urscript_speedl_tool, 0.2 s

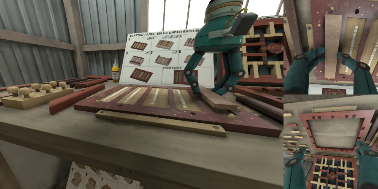R 428 -109 87, 24 94 24, -95 17 26, 126, tips 0 -75 146, 12 74 147, -12 74 147. L 167 58 234, 1 100 -1, -97 2 25, 29, tips 0 25 145, 12 -22 146, -12 -22 146. Base. Head 14 17. Camera 94, 0 30 96, 100 0 0

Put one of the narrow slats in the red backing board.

speedl(in_tool([0.000, 0.000, 0.000, 0.00, 0.00, 0.00]), a=5) # right
rq_move(0) # right
set_thumb([0.000, 0.000, 0.000]) # right
set_index([0.000, 0.000, 0.000]) # right
set_middle([0.000, 0.000, 0.000]) # right
speedl(in_tool([-0.001, -0.002, 0.012, -0.01, -0.01, -0.03]), a=5) # left
rq_move(226) # left
set_thumb([0.000, 0.000, 0.000]) # left
set_index([0.000, 0.000, 0.000]) # left
set_middle([0.000, 0.000, 0.000]) # left
set_base([0.000, 0.000, 0.00])
set_head([0.00, 0.00])
